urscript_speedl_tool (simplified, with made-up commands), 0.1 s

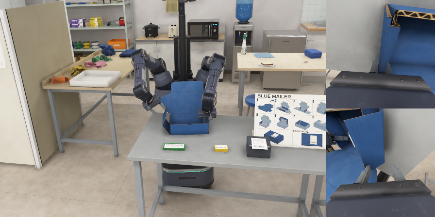R -58 790 1837, 49 78 40, -85 53 1, 59. L 243 888 1830, 0 91 42, -100 0 1, 10. Base. Camera 912, -2 39 92, 100 5 0

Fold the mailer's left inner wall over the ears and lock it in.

right: speedl(in_tool([0.044, -0.084, 0.078, -0.03, -0.18, 0.04]), a=5)
right: rq_move(97)
left: speedl(in_tool([0.000, 0.000, 0.000, 0.00, 0.00, 0.00]), a=5)
left: rq_move(234)
set_base([0.000, 0.000, 0.00])
